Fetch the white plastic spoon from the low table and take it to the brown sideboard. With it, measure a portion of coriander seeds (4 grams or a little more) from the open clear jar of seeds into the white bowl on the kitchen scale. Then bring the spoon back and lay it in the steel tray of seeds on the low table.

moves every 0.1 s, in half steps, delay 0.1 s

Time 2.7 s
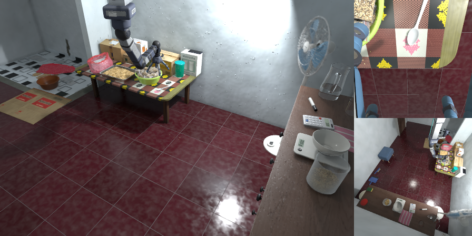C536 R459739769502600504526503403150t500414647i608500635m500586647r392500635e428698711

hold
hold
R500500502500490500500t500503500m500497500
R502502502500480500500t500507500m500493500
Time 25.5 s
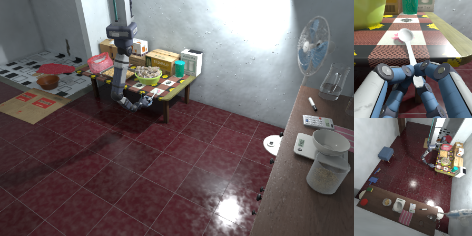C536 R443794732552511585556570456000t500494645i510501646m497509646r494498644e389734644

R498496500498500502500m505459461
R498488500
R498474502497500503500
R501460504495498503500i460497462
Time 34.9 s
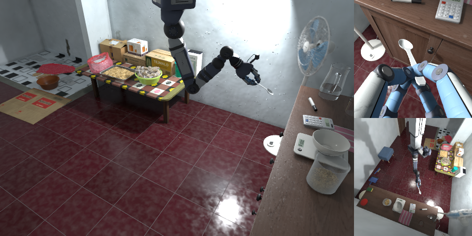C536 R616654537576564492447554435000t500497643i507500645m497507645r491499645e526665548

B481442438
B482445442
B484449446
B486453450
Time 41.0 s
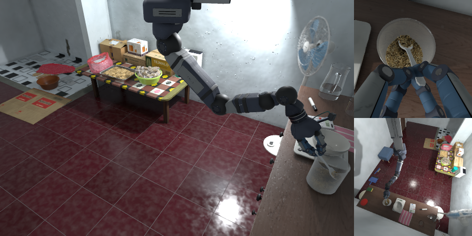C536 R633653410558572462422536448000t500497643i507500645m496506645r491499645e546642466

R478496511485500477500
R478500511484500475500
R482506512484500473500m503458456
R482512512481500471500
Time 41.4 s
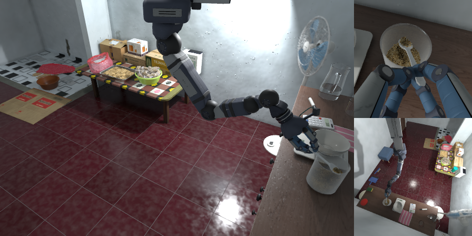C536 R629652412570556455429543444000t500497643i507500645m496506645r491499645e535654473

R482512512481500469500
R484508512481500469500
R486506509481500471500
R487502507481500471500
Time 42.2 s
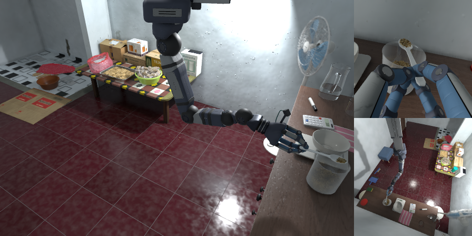C536 R624653416583514446448552432000t500497643i507500645m496506645r491499645e518665484

hold
hold
Rm503458455
hold
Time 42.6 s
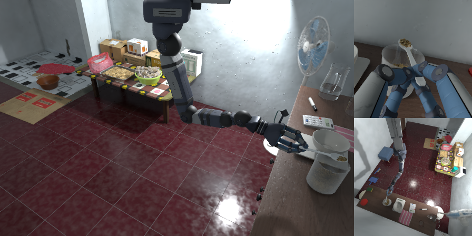C536 R623653416583511446449552431000t500497643i507500645m496506645r491499645e517665484

hold
hold
R506500507500498500500
R509498514500496500500
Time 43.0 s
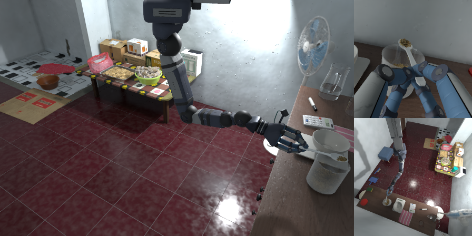C536 R624653416584511447449552431000t500497643i507500645m496506645r491499645e517665484

R516496527500494500500
R521498540500492500500
R530500553498488500500i466508472
R534504560498486500500
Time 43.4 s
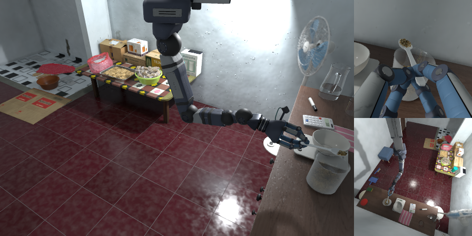C536 R628653424587511452453551428000t500497643i507500645m496506645r491499645e518665486

R538508563500486498500
R539514565500486500500
R538518561500486502500
R534518554503488503500
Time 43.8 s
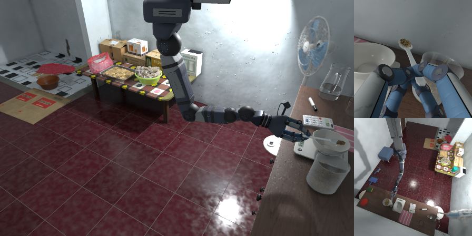C536 R637655438591511461461551423000t500497643i507500645m496506645r491499645e520665488

R531520547503488505500
R527520541502490508500m503458454
R526522535500492510500
R525520531497492513500
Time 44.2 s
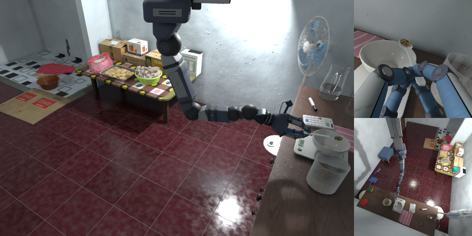C536 R643660447593517467463550421000t500497643i507500645m496506645r491499645e523664489

R521518522489490517500
R518514517480490519500
R512512510468488521500
R509508504458486523500
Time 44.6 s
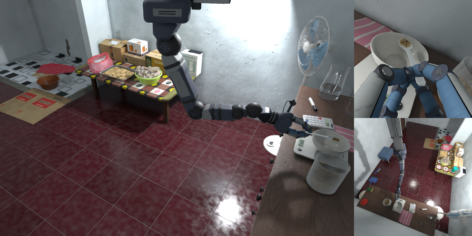C536 R647663451592525471464533413000t500497643i507500645m496506645r491499645e527662489

R506504499452486523500i467508473
R506500501449484521500
R505498505447482520500
R503496503446482516500m503457454
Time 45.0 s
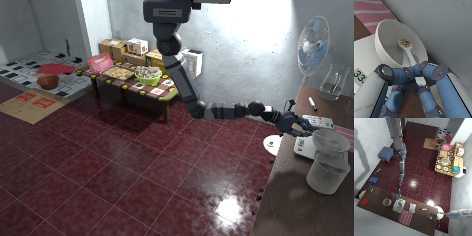C536 R648664451591529472473493404000t500497643i507500645m496506645r491499645e529661489

R503494505446482514500
R503496505446482514500
R504496507444482514500
R502498508444482516500m503457453
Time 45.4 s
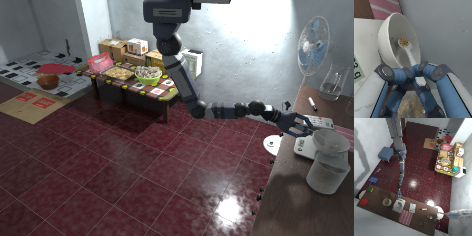C536 R649663453592528472488453413000t500497643i507500645m496506645r491499645e529661489

R502500510444482516500
R502500510446482514500
R502502508452484513500
R501502506457486511500i467507473
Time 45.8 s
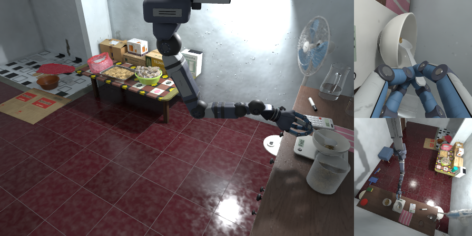C536 R649663455592527473505423437000t500497643i507500645m496506645r491499645e529661489

R501502506469490507500
R501502504480494504500
R500500502490498502500
Ri467507474
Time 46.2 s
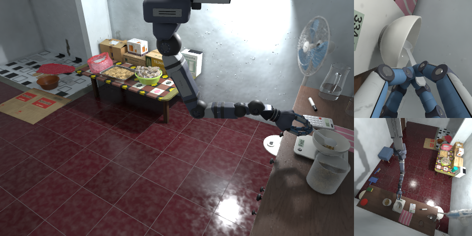C536 R650663455593527474511413451000t500497643i507500645m496506645r491499645e529661490

hold
hold
R495492495510502498500
R492480490521508493500
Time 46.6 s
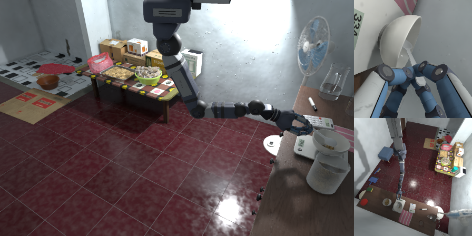C536 R649662455593527474510415449000t500497643i507500645m496506645r491499645e529661490

R485466479537514490500
R482452475550520485500
R479444468558524483500
R476444466562526484500
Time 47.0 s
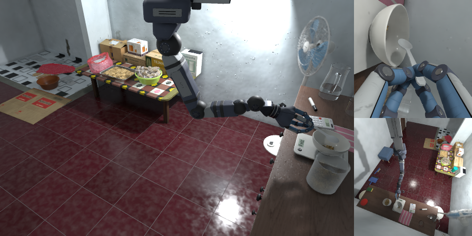C536 R645653450592527470494436423000t500497643i507500645m496506645r491499645e529661488

R475446458565528490500m503457452
R474448455569532495500
R473450451569536499500
R472452449568538504500
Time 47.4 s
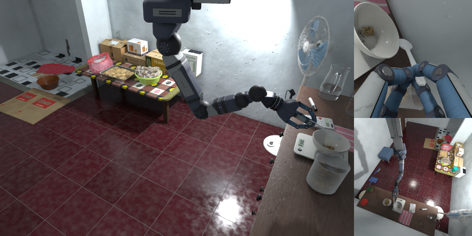C536 R639642441586538465471480406000t500497643i507500645m496506645r491499645e535657483

R474456448566540504500
R475458450562540505500
R473462451557542506500
R471464441551542509500
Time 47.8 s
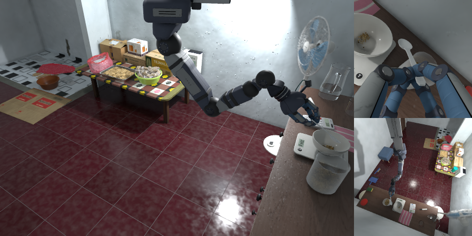C536 R634634431574557464445520419000t500497643i507500645m496506645r491499645e546646474

R468468429542540513500
R471472433536534517500
R473484434529528520500i468507474
R485498440525522523500
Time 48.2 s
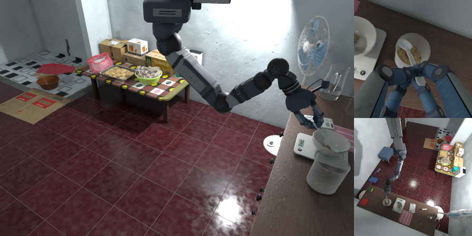C536 R627629416557574465424532444000t500497643i507500645m496506645r491499645e553632462

R502516454522514526500
R518530468520508526500
R524540478518504525500
R525544482515500523500i468507475
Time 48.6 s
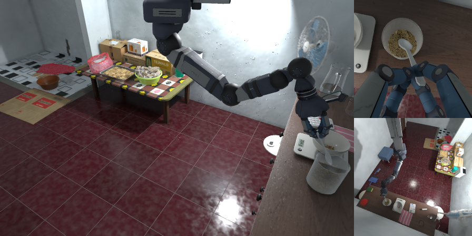C536 R628635409539588474414525455000t500497643i507500645m496506645r491499645e558617456

R523544485512500520500
R522546487510500516500
R517548492
R513548495
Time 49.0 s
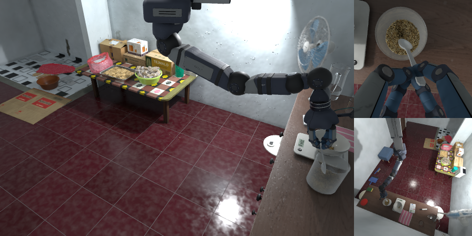C536 R632645406528594481412517456000t500497643i507500645m496506645r491499645e562605454

R510550498500498498500m503457451
R512548497497498497500
R515540501494498493500
R513530501494498491500
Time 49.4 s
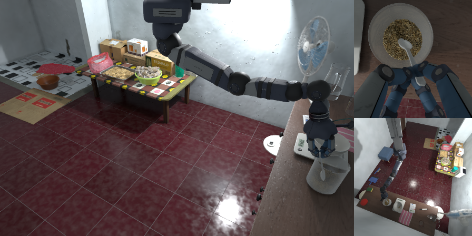C536 R635654406530593480413519455000t500497643i507500645m496506645r491498645e561609455

R515520501494498489500
R518512500491498488500
R513504501491498486500
R506500507490500484500
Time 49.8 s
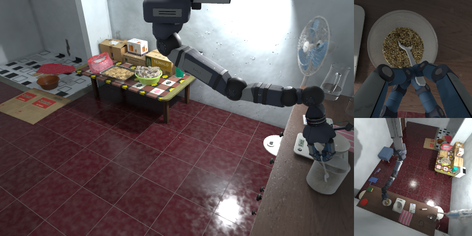C536 R638657406538589475415523453000t500497643i507500645m496506645r491498645e559617457

R493496508490500482500
R486490513488500482500
R480490512488500480500
R479490515487500478500
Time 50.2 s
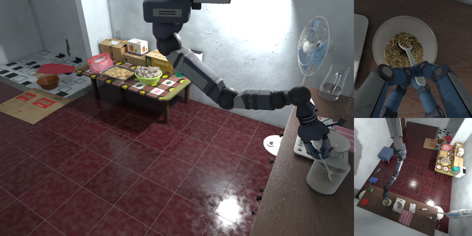C536 R636655408550580468419531450000t500497643i507500645m496506645r491498645e553631461

R477492515487500478500
R478494513485500479500
R480494512485500477500
R480496512485500477500
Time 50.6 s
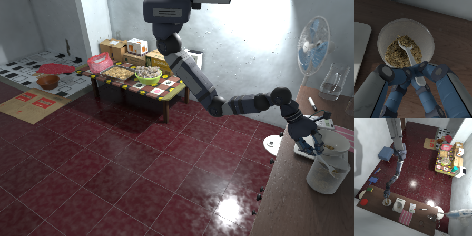C536 R632653410562567460424538447000t500497643i507500645m496506645r491498645e544644467

R478500513484500475500
R480504512484500473500i468506476
R480508512481500471500
R482512510481500471500
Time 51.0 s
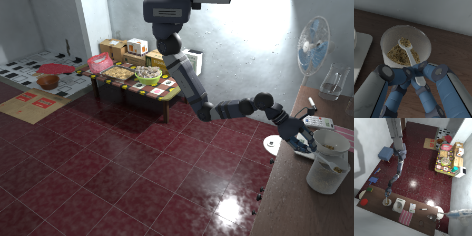C536 R628653413573549453432545442000t500497643i507500645m496506645r491498645e533655474

R484510510481500471500i468506475
R486506509481500471500m503457450
R488502509481500471500
R489500506482500473500
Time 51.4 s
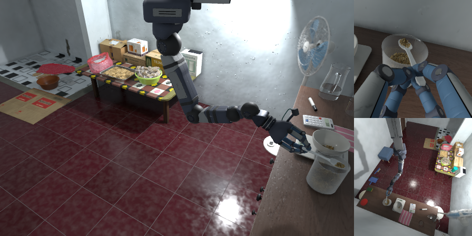C536 R625654415581526448442550435000t500497643i507500645m496506645r491498645e522663481

R493498504487500478500
R494498501490500484500
hold
hold
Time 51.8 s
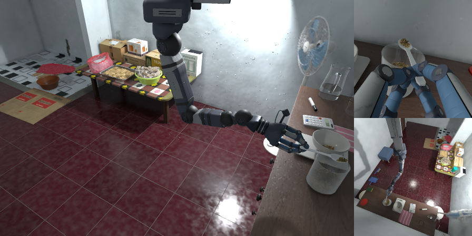C536 R623653415583513446448551432000t500497643i507500645m496506645r491498645e518665484

hold
hold
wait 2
R504500507500498498500
R510500516500496498500i468506476
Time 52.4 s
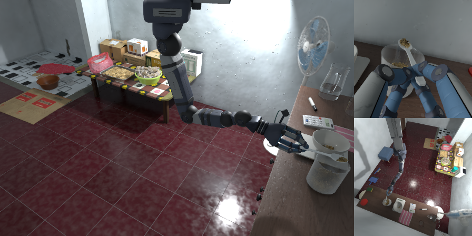C536 R624653416584512447449551431000t500497643i507500645m496506645r491498645e517665484

R517500531498494498500
R525500542498492498500
R532504554500488498500
R536508564500486498500
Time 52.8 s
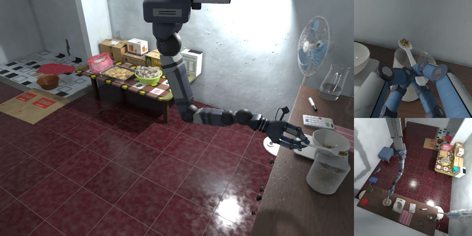C536 R629653424587511452454551428000t500497643i507500645m496506645r491498645e518665486

R540512569500484498500
R541516567500484500500
R540518561501486504500
R536518554501488506500
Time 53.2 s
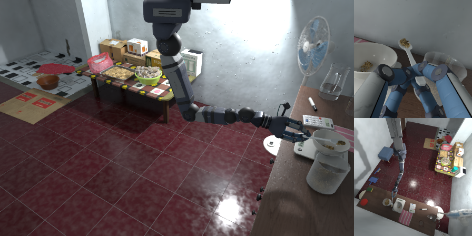C536 R638656439592511461461551423000t500497643i507500645m496506645r491498645e520665488

R531520547504490507500
R529520541502490510500
R526520533495490513500
R522518526487490517500
